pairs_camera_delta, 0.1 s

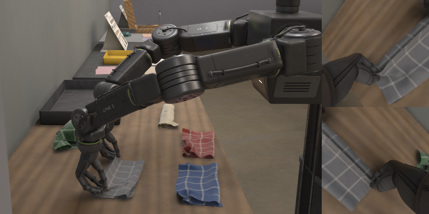R -144 155 1440, 57 80 18, -82 55 14, 0, tips 13 33 105, 18 46 105, 3 46 105, -11 46 102, -24 48 92. L -159 215 1231, 57 80 18, 80 -51 -30, 0, tips 11 -33 104, 18 -45 106, 3 -45 105, -11 -46 102, -23 -47 91. Base. Camera 570, 1 -96 -27

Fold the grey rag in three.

R: position x=+1 y=-2 z=-1 grip=+19 thumb thumb_x=+0 thumb_y=-13 thumb_z=-2 index index_x=-2 index_y=+10 index_z=-2 middle middle_x=+0 middle_y=+9 middle_z=+0 ring ring_x=+0 ring_y=+8 ring_z=+0 little little_x=+0 little_y=+8 little_z=+0 | L: position x=+1 y=-2 z=-2 grip=+23 thumb thumb_x=+3 thumb_y=+16 thumb_z=-1 index index_x=-2 index_y=-16 index_z=-3 middle middle_x=+1 middle_y=-12 middle_z=-1 ring ring_x=+0 ring_y=-9 ring_z=+0 little little_x=+0 little_y=-8 little_z=+0 | base forward=+0 left=+0 turn_left=+0.0
